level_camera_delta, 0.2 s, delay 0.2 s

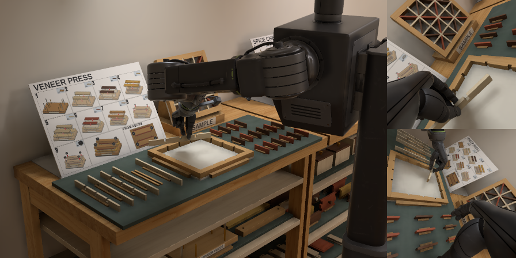R 238 542 1757, 0 100 0, -100 0 2, 81, tips 13 -11 103, 20 89 104, 5 90 105, -9 33 56, -18 32 50. L -17 618 1601, 2 100 -2, 33 -3 -94, 2, tips 12 -32 105, 17 -47 105, 3 -47 104, -8 -34 56, -18 -33 50. Base. Camera 705, 0 35 94, 100 0 0

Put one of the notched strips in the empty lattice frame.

R500500500t500500500i500500500r500500500l500500500 L523508541500464500498t501492498i501505499m501503498r500500500l500500500 B500500500
